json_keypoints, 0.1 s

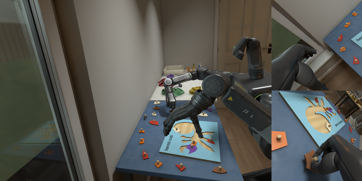R 511 -268 51, 0 -1 -100, -29 96 0, 0, tips 15 34 124, 16 56 125, 7 44 71, -10 40 63, -21 39 57. L 420 419 282, 0 0 -100, -98 19 0, 96, tips 15 12 123, 21 -106 124, 4 -106 125, -13 -107 122, -28 -104 102. Base. Camera 407 981 639, 29 -91 -30, -96 -27 -11
{"right": {"points": [511.4, -266.9, 171.3, 513.8, -277.4, 51.4, 507.9, -257.8, 51.3], "thumb": [14.8, 34.4, 123.7], "index": [16.1, 55.9, 125.1], "middle": [6.6, 43.7, 71.1], "ring": [-9.7, 39.8, 62.8], "little": [-20.6, 38.8, 56.8]}, "left": {"points": [420.2, 419.2, 402.2, 363.2, 430.6, 282.2, 477.0, 408.1, 282.1], "thumb": [15.1, 12.0, 123.1], "index": [21.1, -105.7, 124.2], "middle": [4.0, -106.2, 125.3], "ring": [-12.5, -106.9, 121.5], "little": [-28.1, -104.4, 102.2]}, "base": [0.0, 0.0, 0.000]}

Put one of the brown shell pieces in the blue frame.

{"right": {"points": [509.0, -235.5, 190.3, 506.1, -247.7, 70.6, 504.6, -227.8, 70.2], "thumb": [16.8, 47.4, 119.7], "index": [18.0, 43.5, 120.3], "middle": [6.6, 43.6, 68.8], "ring": [-9.7, 39.8, 60.4], "little": [-20.1, 39.8, 54.2]}, "left": {"points": [420.2, 419.5, 402.1, 363.3, 430.8, 282.1, 477.1, 408.3, 282.0]}, "base": [-0.1, -0.2, 0.000]}
